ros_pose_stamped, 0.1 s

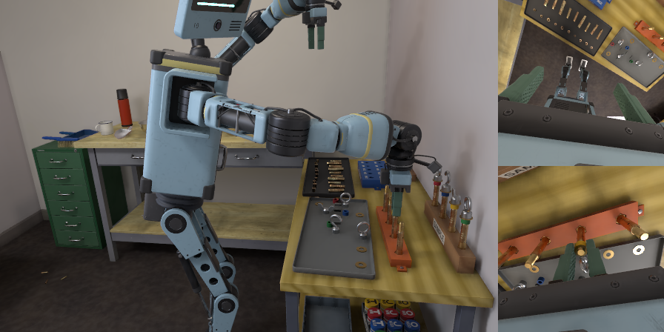R 541 -458 106, 0 0 -100, -36 -93 0, 18. L 453 26 536, 1 0 -100, 0 -100 0, 110. Base. Camera 71 -1334 558, 8 95 -31, 99 -10 -6
right_pose: {position: {x: 0.5408, y: -0.4583, z: 0.1058}, orientation: {x: -0.983, y: 0.181, z: 0.000, w: 0.001}}
right_gripper: {position: 0.0184}
left_pose: {position: {x: 0.4533, y: 0.0263, z: 0.5362}, orientation: {x: -1.000, y: 0.000, z: -0.004, w: 0.001}}
left_gripper: {position: 0.1100}
base: {forward: 0.0000, left: 0.0000, turn_left: 0.000}

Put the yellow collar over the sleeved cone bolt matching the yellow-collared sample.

right_pose: {position: {x: 0.5408, y: -0.4584, z: 0.0988}, orientation: {x: -0.983, y: 0.181, z: 0.000, w: 0.001}}
right_gripper: {position: 0.0135}
left_pose: {position: {x: 0.4533, y: 0.0263, z: 0.5363}, orientation: {x: -1.000, y: 0.000, z: -0.004, w: 0.001}}
base: {forward: -0.0001, left: 0.0001, turn_left: 0.000}
